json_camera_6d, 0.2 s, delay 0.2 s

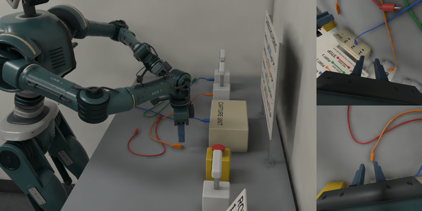R 79 104 1353, 6 89 46, -1 -46 89, 26. L 77 -66 1576, 68 72 -16, 18 5 98, 30. Base. Camera 1587, -5 -90 -43
{"right": {"position": [0.079, 0.104, 1.353], "rotation": [-0.998, 0.058, 0.015, -0.013, -0.456, 0.890], "gripper": 0.026}, "left": {"position": [0.077, -0.066, 1.576], "rotation": [-0.712, 0.696, 0.093, 0.177, 0.050, 0.983], "gripper": 0.030}, "base": [0.000, 0.000, 0.000]}

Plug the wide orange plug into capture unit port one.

{"right": {"position": [0.088, 0.116, 1.369], "rotation": [-0.963, -0.057, 0.262, 0.262, -0.417, 0.870], "gripper": 0.026}, "left": {"position": [0.028, -0.056, 1.525], "rotation": [-0.747, 0.658, -0.100, 0.162, 0.326, 0.931], "gripper": 0.030}, "base": [0.000, 0.000, 0.000]}
